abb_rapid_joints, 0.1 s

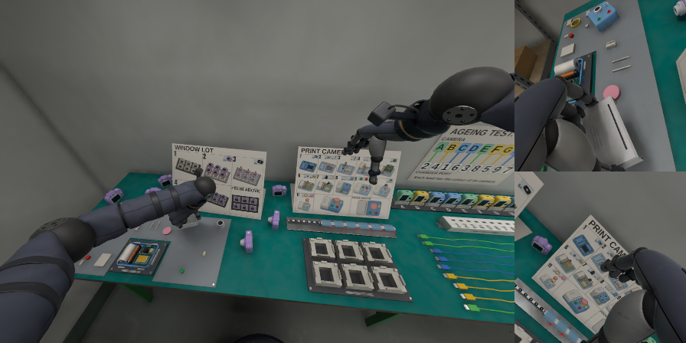R joints -4 119 20 126 94 -58 50, 451 -308 387, 0 0 -100, 100 0 0, 96, tips 15 -12 123, 21 106 124, 4 106 125, -13 107 122, -28 104 102. L joints 68 28 -87 84 50 -112 156, 553 224 74, 12 2 -99, 15 -99 0, 52, tips 15 -1 125, 16 -92 126, 7 -45 62, -10 -42 56, -22 -42 51. Torso joints 741. Base. Camera 135 -10 658, 76 -8 -65, -11 -99 0
T_ROB_R: MoveAbsJ [-3.7,118.9,19.7,126.0,94.5,-57.9,49.8], vmax, fine, tool0;
T_ROB_R: g_MoveTo 96.0;
T_ROB_R: Set_thumb [14.9,-12.0,123.1];
T_ROB_R: Set_index [21.1,105.6,124.2];
T_ROB_R: Set_middle [3.9,106.3,125.3];
T_ROB_R: Set_ring [-12.6,106.7,121.6];
T_ROB_R: Set_little [-28.2,104.4,102.2];
T_ROB_L: MoveAbsJ [67.6,27.7,-87.0,83.7,49.8,-111.9,155.9], vmax, fine, tool0;
T_ROB_L: g_MoveTo 52.3;
T_ROB_L: Set_thumb [15.0,-1.1,124.8];
T_ROB_L: Set_index [15.7,-91.9,125.9];
T_ROB_L: Set_middle [6.6,-45.1,62.5];
T_ROB_L: Set_ring [-10.0,-41.8,56.1];
T_ROB_L: Set_little [-22.0,-42.1,51.1];
Set_torso [741.0];
Set_base [0.0,0.0,0.0];

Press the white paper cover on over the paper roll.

T_ROB_R: MoveAbsJ [-3.7,119.0,19.8,126.2,94.5,-58.0,49.9], vmax, fine, tool0;
T_ROB_L: MoveAbsJ [68.4,35.7,-89.7,94.0,45.7,-106.9,147.3], vmax, fine, tool0;
T_ROB_L: g_MoveTo 37.1;
T_ROB_L: Set_thumb [16.1,-29.0,123.8];
T_ROB_L: Set_index [17.0,-65.4,125.3];
T_ROB_L: Set_middle [6.6,-45.1,62.4];
T_ROB_L: Set_ring [-10.4,-41.4,56.7];
T_ROB_L: Set_little [-21.5,-41.7,51.2];
Set_base [0.1,0.0,0.0];
